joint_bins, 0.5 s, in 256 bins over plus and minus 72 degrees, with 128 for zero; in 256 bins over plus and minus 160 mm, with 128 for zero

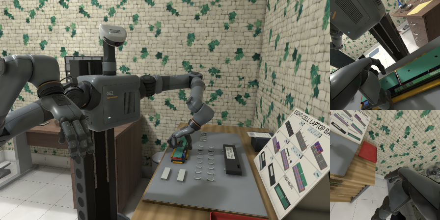R joints -13 66 50 119 -102 96 -172, 399 -404 237, 0 -1 -100, 100 -1 0, 96, tips 17 -13 122, 29 106 123, 6 107 125, -18 107 121. L joints 71 78 -78 126 128 -73 -92, 363 155 32, -2 -3 -100, 81 58 -3, 28, tips 17 -16 108, 27 -76 110, 6 -43 72, -13 -40 64. Torso joints 601. Base. Camera 931 -695 461, -60 77 -22, 79 62 2

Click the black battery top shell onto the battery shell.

128 128 128 128 128 128 128 255 128 128 128 128 128 128 128 128 128 128 128 128 129 129 129 128 129 127 129 71 128 127 128 128 128 128 128 127 129 128 128 129 128 128 128 128
